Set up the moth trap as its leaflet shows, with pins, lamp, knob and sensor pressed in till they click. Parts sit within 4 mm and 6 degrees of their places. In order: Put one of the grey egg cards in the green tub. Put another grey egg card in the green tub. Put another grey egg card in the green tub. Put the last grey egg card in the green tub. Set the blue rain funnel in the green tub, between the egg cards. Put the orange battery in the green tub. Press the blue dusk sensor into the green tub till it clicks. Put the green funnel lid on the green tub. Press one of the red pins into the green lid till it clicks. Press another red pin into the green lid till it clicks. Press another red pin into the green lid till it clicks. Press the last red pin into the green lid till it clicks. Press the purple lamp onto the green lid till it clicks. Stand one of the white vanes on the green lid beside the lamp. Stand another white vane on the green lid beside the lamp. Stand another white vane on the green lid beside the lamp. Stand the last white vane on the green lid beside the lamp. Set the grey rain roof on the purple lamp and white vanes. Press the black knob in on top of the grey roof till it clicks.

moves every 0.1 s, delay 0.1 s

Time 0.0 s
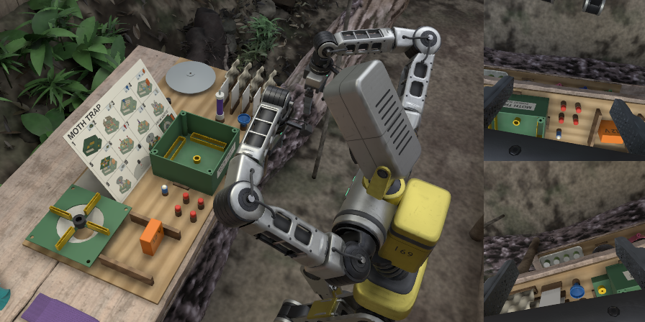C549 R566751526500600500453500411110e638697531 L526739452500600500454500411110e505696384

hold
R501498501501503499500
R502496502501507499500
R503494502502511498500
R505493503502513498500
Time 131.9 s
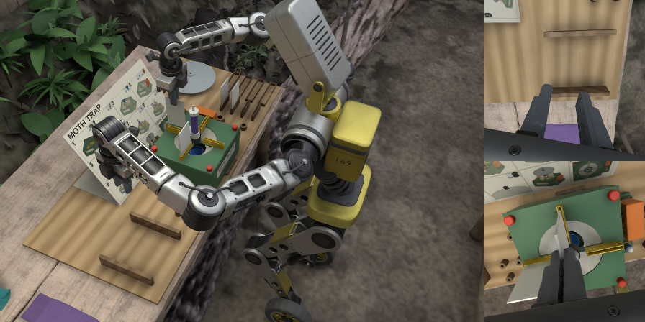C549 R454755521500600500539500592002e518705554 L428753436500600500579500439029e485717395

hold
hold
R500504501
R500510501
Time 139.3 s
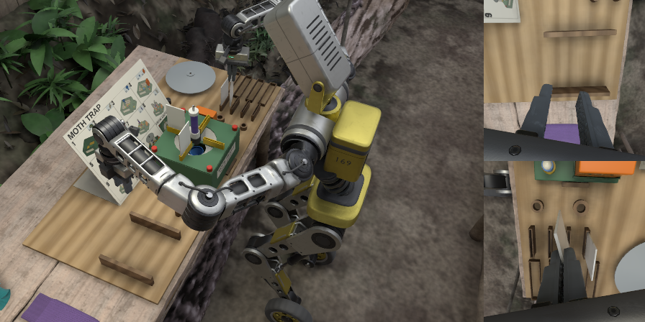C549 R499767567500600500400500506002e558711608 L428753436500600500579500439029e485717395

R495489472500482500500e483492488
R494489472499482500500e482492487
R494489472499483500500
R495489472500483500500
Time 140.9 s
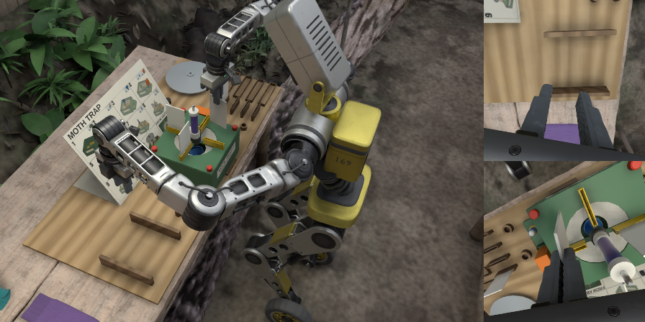C549 R488751518500600500448500415002e528703578 L428753436500600500579500439029e485717395

R495501473500485500500
R496508477499491500500
R497513484
R498510492500499500500
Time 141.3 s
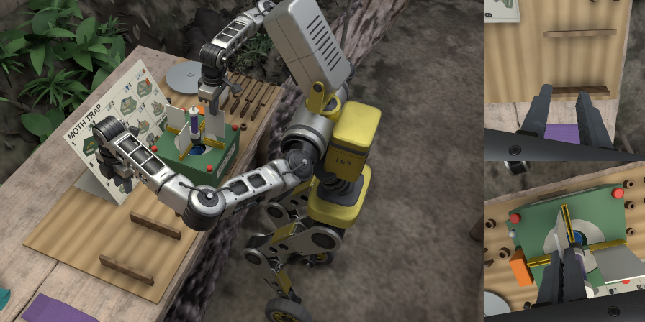C549 R486754509500600500461500408002e523705571 L428753436500600500579500439029e485717395

hold
hold
hold
R500505500
R499510500
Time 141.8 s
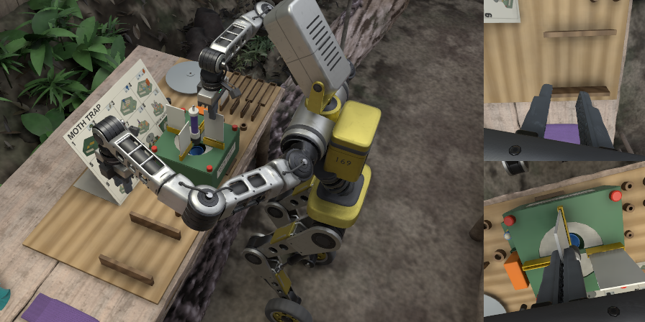C549 R486755508500600500462500408002e522705570 L428753436500600500579500439029e485717395

R499513500
R500513500
R500514501
R500514500
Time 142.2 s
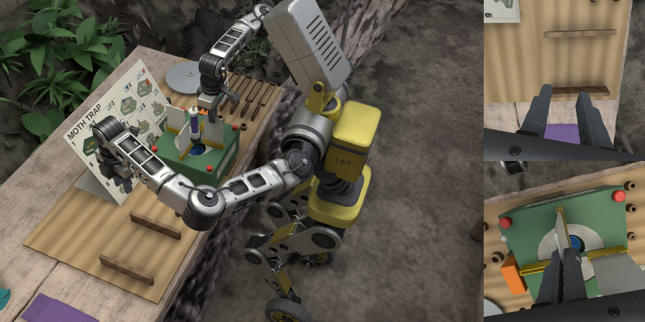C549 R486760508500600500462500408002e521708571 L428753436500600500579500439029e485717395

R500508500
hold
R500500500
hold
R500500500500500500512
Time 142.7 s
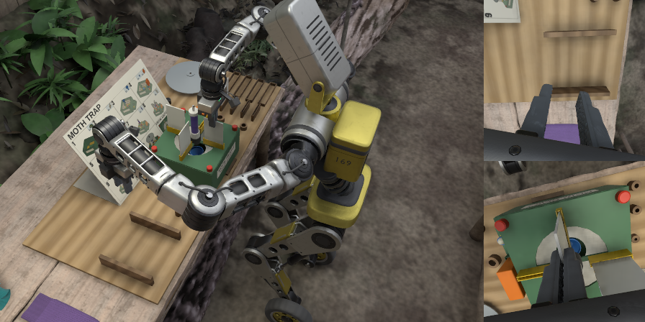C549 R486763508500600500462500408002e521709571 L428753436500600500579500439029e485717395

hold
hold
hold
R500498500
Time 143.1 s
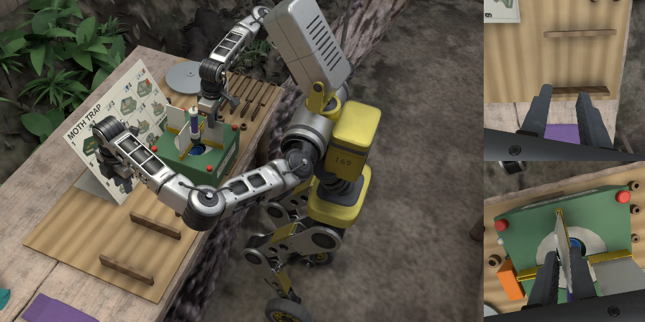C549 R486763508500600500462500408014e521709571 L428753436500600500579500439029e485717395

R500487500
R500477502e506486499
R501479511500502500500
R501488522500506500500
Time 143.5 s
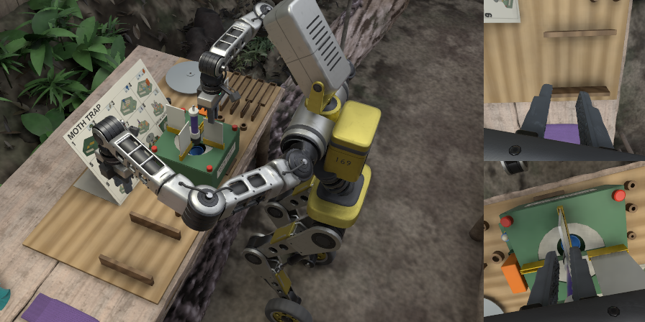C549 R486756510500600500461500408014e523705572 L428753436500600500579500439029e485717395

R501497528500511500500
R501504530500516500500
R502507530500518500500
R502509530500518500500
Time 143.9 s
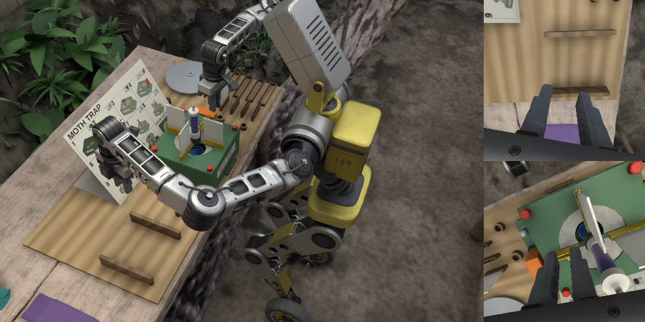C549 R487757523500600500442500419014e529705582 L428753436500600500579500439029e485717395

R501510530500518500500
R501510529500518500503
R502511529501517499500
R502511529501517499505
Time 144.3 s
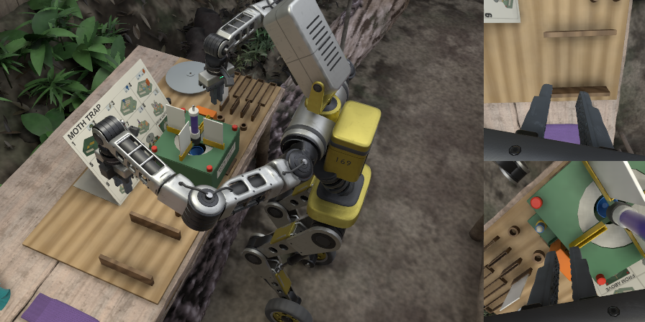C549 R488761536500600500422500437017e535708591 L428753436500600500579500439029e485717395

R501512530500518500500e515503518
R501512530500518500500
R502512530500518500500
R501512530500518500503
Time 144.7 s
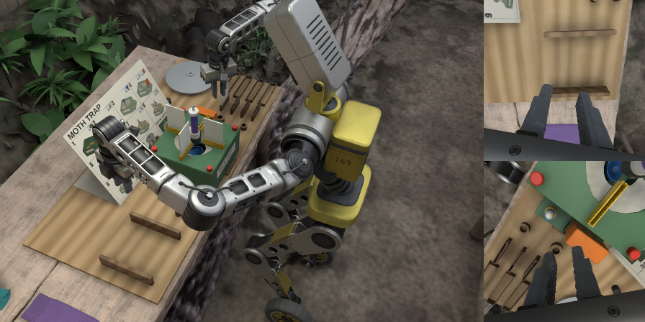C549 R489766549500600500408500461019e541710598 L428753436500600500579500439029e485716395

R501512529500517500500
R502513529500517500500
R502512530501518500500
R501512530501518500500
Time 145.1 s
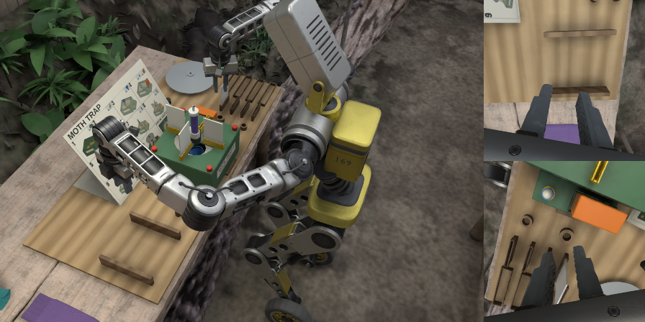C549 R490772562500600500401500487022e548713604 L428753436500600500579500439029e485716395

R501512530500518500500
R502513530500518500500e515505510
R501513530500518500500e513504508
R501512529500518500500
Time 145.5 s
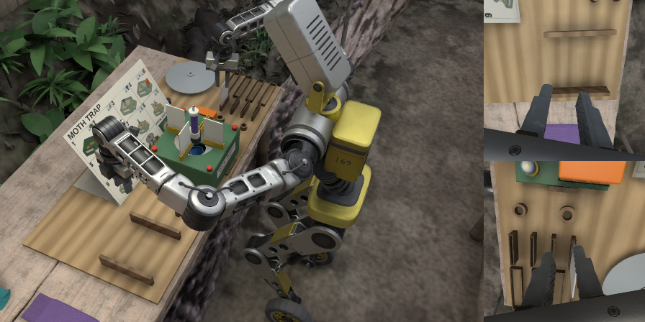C549 R491777575500600500401500514022e554716608 L428753436500600500579500439029e485717395

R502512529500517500500
R502512529500516500500
R501511528501512500500
R501510524501507500500
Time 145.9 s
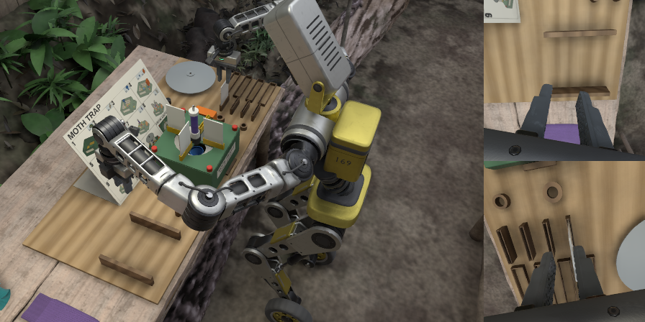C549 R492783587500600500407500536022e559719611 L428753436500600500579500439029e485717395

R500506513
R500502504
hold
hold
R500509500
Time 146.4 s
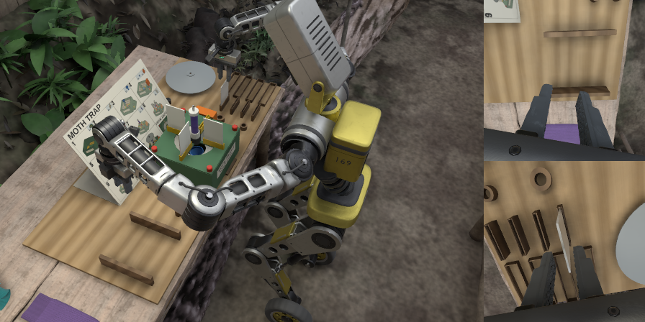C549 R492784591500600500408500539022e561720612 L428753436500600500579500439029e485717395

R500518499
R500521499
R501519500
R500511500
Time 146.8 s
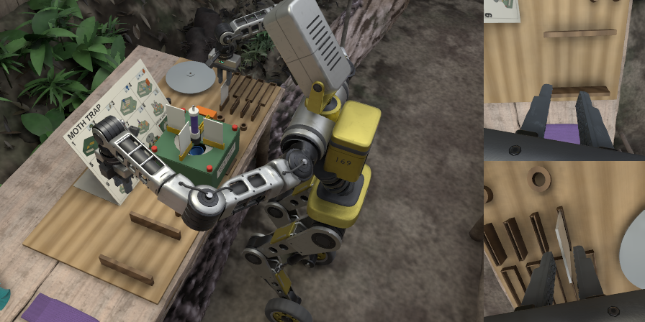C549 R492791591500600500408500539022e560724612 L428753436500600500579500439029e485717395

hold
hold
R500500500500500501478
hold
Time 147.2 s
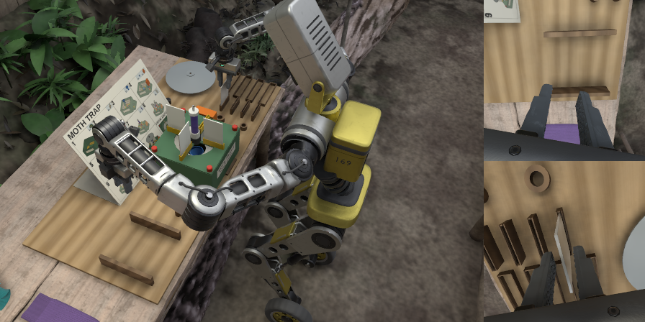C549 R492793590500600500408500539020e560724613 L428753436500600500579500439029e485717395

R500500500500500500500
hold
R500497500
R500485500
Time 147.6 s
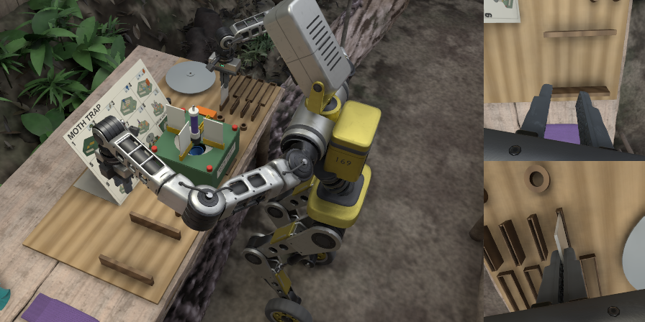C549 R492793590500600500408500539002e560724612 L428753436500600500579500439029e485717395

R500472500e504487499
R500462498e503482497
R499457495
R496459483
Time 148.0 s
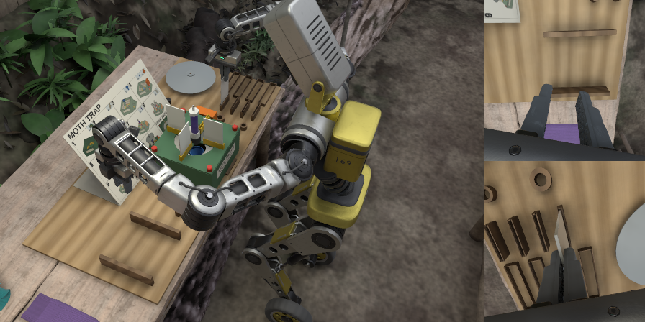C549 R492780590500600500408500539002e561717611 L428753436500600500579500439029e485717395

R493465470
R491471461
R490475457
R490477455e477482480
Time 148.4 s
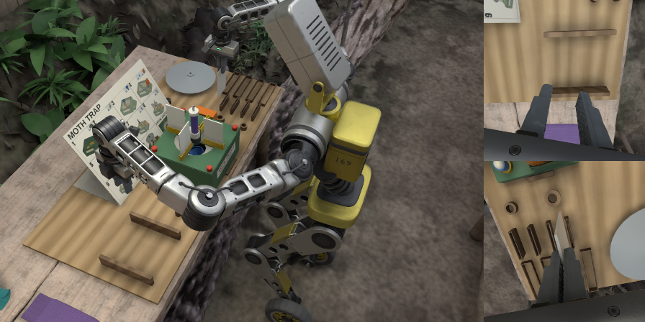C549 R489765576500600501408500538002e553711606 L428753436500600500579500439029e485717395

R490478455e477482477
R489480454e477484475
R489481454
R489482453
